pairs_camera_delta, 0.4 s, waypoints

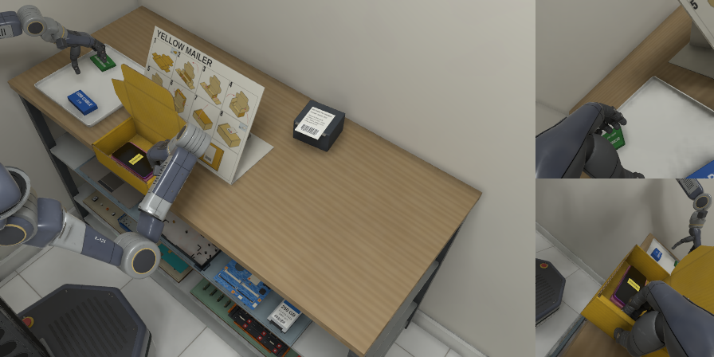R -288 -10 1412, -4 61 79, -82 -47 32, 4, tips 15 33 124, 20 53 125, 4 52 125, -13 51 121, -28 88 110. L -576 -371 1657, 1 63 78, -75 52 -41, 77, tips 15 -1 124, 21 -93 126, 4 -93 126, -13 -93 121, -28 -93 108. Base. Camera 2011, 0 -63 -78

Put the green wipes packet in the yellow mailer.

R: position x=+0 y=+0 z=+0 grip=-4 thumb thumb_x=+0 thumb_y=+21 thumb_z=-8 index index_x=+0 index_y=-13 index_z=-5 middle middle_x=+0 middle_y=-4 middle_z=-2 ring ring_x=+1 ring_y=-3 ring_z=-1 little little_x=+1 little_y=+1 little_z=+0 | L: position x=+0 y=-66 z=+71 rotation rx=+0.4 ry=+1.3 rz=+1.7 grip=+1 thumb thumb_x=+0 thumb_y=+1 thumb_z=+0 index index_x=+0 index_y=+0 index_z=+0 middle middle_x=+0 middle_y=-1 middle_z=+0 ring ring_x=+0 ring_y=+1 ring_z=+0 little little_x=-1 little_y=-2 little_z=-1 | base forward=+0 left=+0 turn_left=+0.0
